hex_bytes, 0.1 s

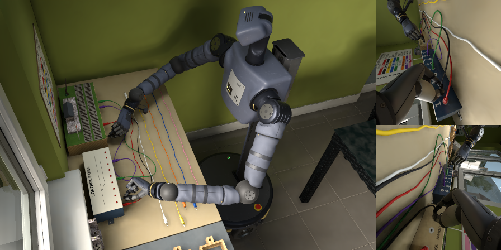R -297 1367 1102, -76 57 -30, 32 -7 -95, 0, tips 15 36 124, 18 56 126, 7 45 63, -10 43 56, -22 42 51. L -187 1367 772, -77 58 -27, 32 -1 -95, 0, tips 14 -36 124, 16 -57 126, 6 -45 63, -10 -43 56, -22 -41 51. Base. Camera 1413, 4 76 65, 100 -5 0

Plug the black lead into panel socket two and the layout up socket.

800800800800800800FFD80781D7F280C7DF7E9800800800800800800800800800800800800800800800FFF8067DF7ED80B8227F2800800800800800800800800800800800800
